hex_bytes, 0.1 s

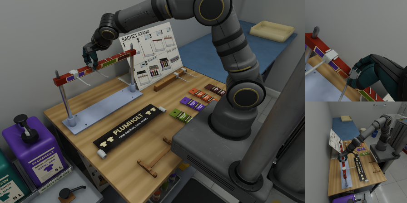R -230 375 688, -9 99 5, -73 -10 68, 27, tips 13 19 105, 18 58 105, 3 59 105. Base. Camera 628, 3 63 78, 100 -4 0

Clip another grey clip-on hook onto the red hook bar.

7D780B781800800800A437FE7EB80380181A8017FF819801800800800
